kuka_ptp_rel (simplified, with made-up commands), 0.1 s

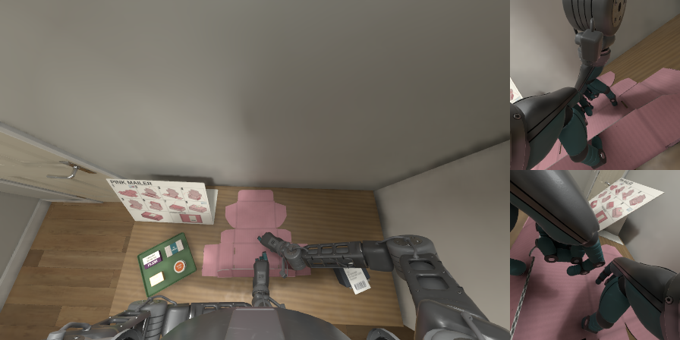R joints 28 38 -111 97 -27 -32 74, 184 -62 17, -2 1 -100, 56 83 0, 46, tips 14 7 124, 15 92 126, 6 44 66, -10 41 59. L joints -8 15 -92 87 -55 -80 106, 95 -39 53, 14 -1 -99, -99 2 -14, 27, tips 15 -18 106, 16 -77 107, 6 -43 74, -10 -40 66. Torso joints 713. Base. Head 0 69. Camera 216 0 951, 36 0 -93, 0 -100 0

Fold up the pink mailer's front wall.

R: GRIP(30.8)
L: PTP_REL {A1 0.06, A2 -0.09, A3 0.10, A4 -0.37, A5 0.02, A6 0.25, A7 0.16}
L: GRIP(27.5)
